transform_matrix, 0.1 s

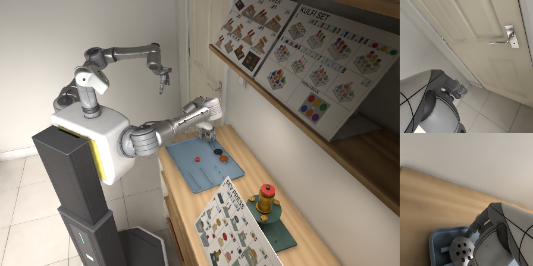R 687 -205 20, 0 0 -100, 24 -97 0, 39, tips 12 13 134, 16 88 135, 6 47 80, -11 43 71. L 661 84 318, 0 0 -100, -94 -35 0, 104, tips 9 10 133, 25 -112 135, 6 -113 135, -11 -113 131. Base. Camera -556 -848 1083, 70 40 -59, 49 -87 1
right matrix: 0.972 0.236 0.001 0.687 0.236 -0.972 -0.003 -0.205 0.000 0.003 -1.000 0.020; gripper: 0.039; thumb: 0.012 0.013 0.134; index: 0.016 0.088 0.135; middle: 0.006 0.047 0.080; ring: -0.011 0.043 0.071
left matrix: 0.345 -0.939 -0.001 0.661 -0.939 -0.345 0.001 0.084 -0.001 0.001 -1.000 0.318; gripper: 0.104; thumb: 0.009 0.010 0.133; index: 0.025 -0.112 0.135; middle: 0.006 -0.113 0.135; ring: -0.011 -0.113 0.131
base: 0.000 0.000 0.000

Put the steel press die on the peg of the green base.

right matrix: 0.972 0.235 -0.001 0.687 0.235 -0.972 0.001 -0.206 -0.001 -0.001 -1.000 0.018; gripper: 0.031; thumb: 0.013 0.018 0.134; index: 0.016 0.083 0.135
left matrix: 0.345 -0.939 -0.002 0.661 -0.939 -0.345 0.001 0.084 -0.002 0.001 -1.000 0.318
